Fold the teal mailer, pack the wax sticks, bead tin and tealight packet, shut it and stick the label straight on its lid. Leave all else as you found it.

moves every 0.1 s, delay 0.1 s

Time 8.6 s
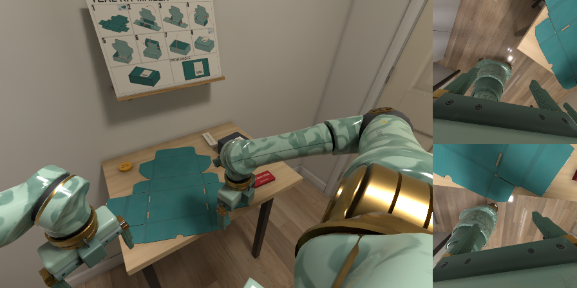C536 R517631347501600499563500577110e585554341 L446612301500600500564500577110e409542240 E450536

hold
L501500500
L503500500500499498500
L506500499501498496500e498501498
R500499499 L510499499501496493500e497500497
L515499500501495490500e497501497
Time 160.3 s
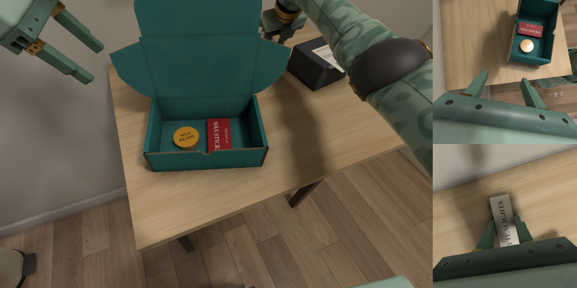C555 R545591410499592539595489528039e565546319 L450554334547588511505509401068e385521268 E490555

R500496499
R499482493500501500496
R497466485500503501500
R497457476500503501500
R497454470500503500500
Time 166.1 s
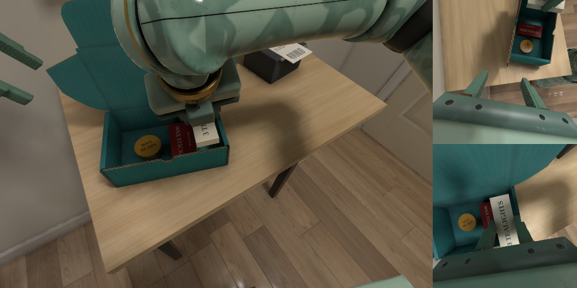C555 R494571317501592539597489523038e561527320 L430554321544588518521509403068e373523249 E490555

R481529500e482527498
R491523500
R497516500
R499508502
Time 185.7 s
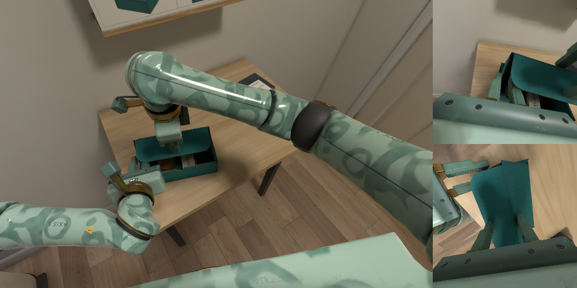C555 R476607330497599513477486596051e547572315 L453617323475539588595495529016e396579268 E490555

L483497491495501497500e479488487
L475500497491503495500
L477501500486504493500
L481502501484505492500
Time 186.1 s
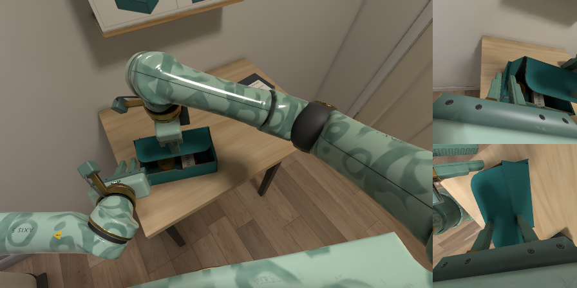C555 R476607330497599513477486596051e547572315 L446616320480550584596492527016e389574264 E490555

L483501503485504492500
L484501505485504493500
L485501508484505492500
L487501511484505492500e488470495
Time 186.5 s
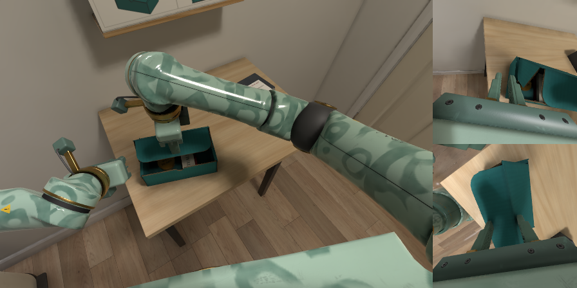C555 R476607330497599513477486596051e547572315 L438617322492570571596487523016e378559259 E490555

L490501513484504492500e493473501
L493500515484504492500
L495498517484505491500
L499500517484505491500
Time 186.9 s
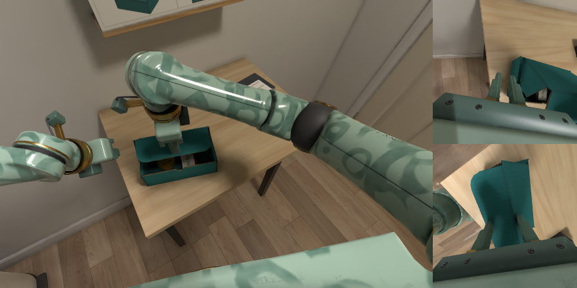C555 R476607330497599513477486596051e547572315 L434617328506585552596480520016e375548259 E490555

L503504515484504492500
L506508512484504492500
L508511509484505492500
L509513506484505492500
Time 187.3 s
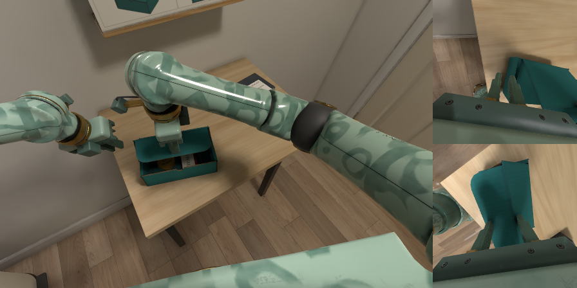C555 R476607330497599513477486596051e547572315 L435619334521593530594473520016e378543266 E490555

L510514504484505492500
L512514504485504492500
L512515503488504493500
L511514502492503495500
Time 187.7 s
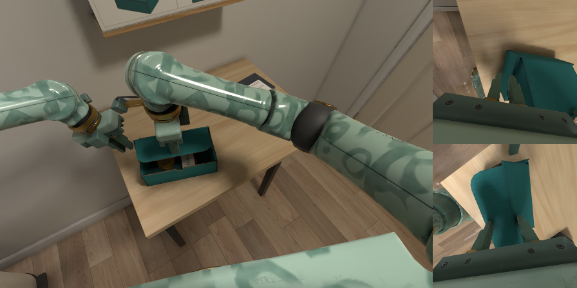C555 R476607330497599513477486596051e547572315 L440625337534594506592466520016e385546275 E490555

L508511501
L504510500499500500500
L500509499
L498508499
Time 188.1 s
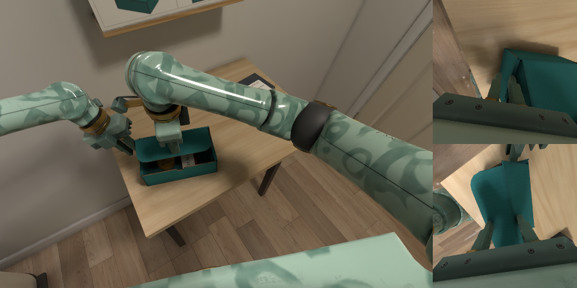C555 R476607330497599513477486596051e547572315 L443631337537593501591464520016e390551278 E490555

L497508498
L497509498
hold
hold
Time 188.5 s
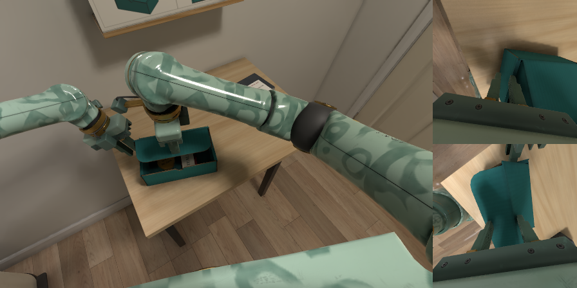C555 R476607331497599514477486596051e546572315 L442631338538592502590462520017e389552278 E490555

R501501502 L497513498
R502502502501500500500 L497516497
R502505502506500501500 L497516497
R502507502511500502500
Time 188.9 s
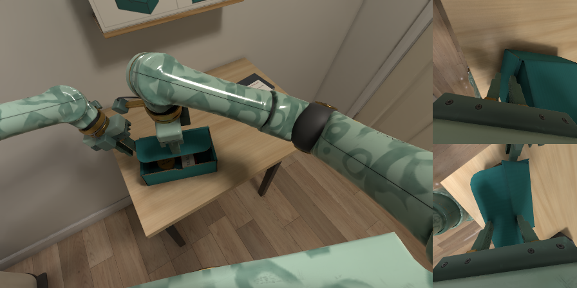C555 R476607331497599515477484596051e547572315 L442631338539592503590461520017e389553278 E490555

R502508501514500503500
R501509501515500503500
R501512502516500503500
R500514503516500504500
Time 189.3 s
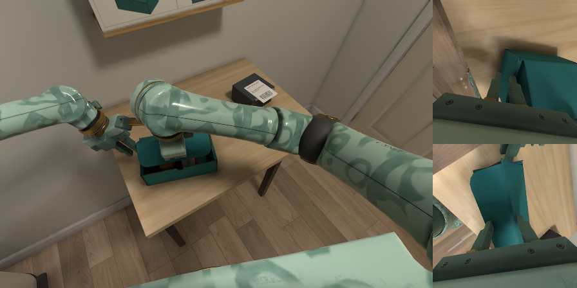C555 R477611330492593535478464591051e550578313 L442631338539592503590461520017e389553278 E490555

R500515506512500503500
R499514508506500501500
R499514510500501499500
R498514511495501499500
